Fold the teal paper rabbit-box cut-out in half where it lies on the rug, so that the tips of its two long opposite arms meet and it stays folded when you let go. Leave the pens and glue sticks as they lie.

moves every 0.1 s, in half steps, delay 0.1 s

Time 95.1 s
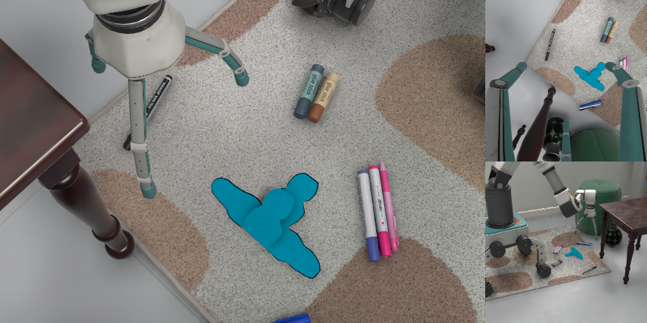C568 R473665330500600500581500441175t500404700i583548700m417548700e472580421

hold
R502500501
R505500503 B502499500
R508502506 B504498500
R512502508 B506498500
R515502509 B507497500
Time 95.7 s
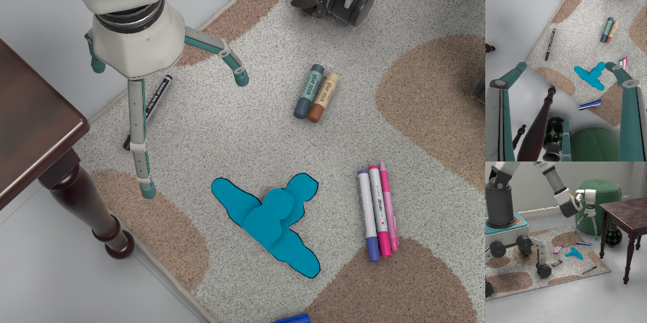C568 R473664330500600500581500441175t500404700i583548700m417548700e471580421

R519500511 B508497500
R524502514 B510496500
R527502517 B512495500
R529502518 B513495500
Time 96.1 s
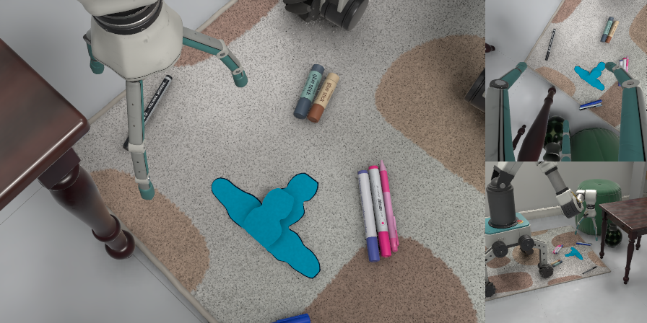C568 R472665330500600500581500441175t500404700i583548700m417548700e469581421

R533500520 B513494500
R536500521 B514494500
R536500521 B515494500
R538502522 B515494500
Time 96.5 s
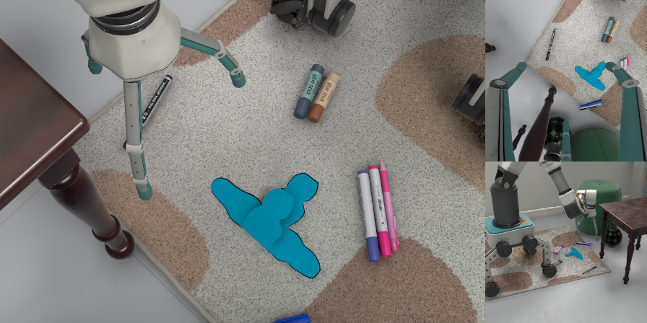C568 R472665330500600500581500441175t500404700i583548700m417548700e465581421

R540502523 B515494500
R540500523 B516494500
R537502524 B516494500
R536502521 B515494500
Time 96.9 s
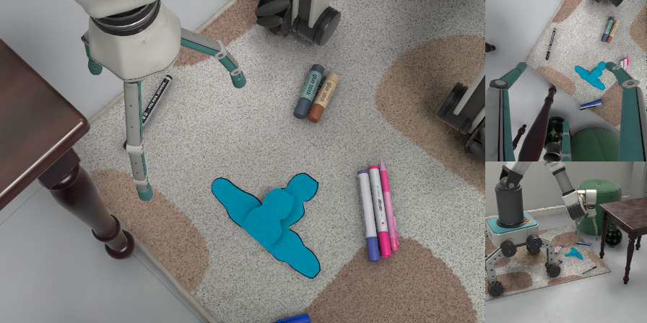C568 R472665330500600500581500441175t500404700i583548700m417548700e461582420

R535502521 B513494500
R533500520 B513495500
R533500520 B512495500
R527502517 B511496500
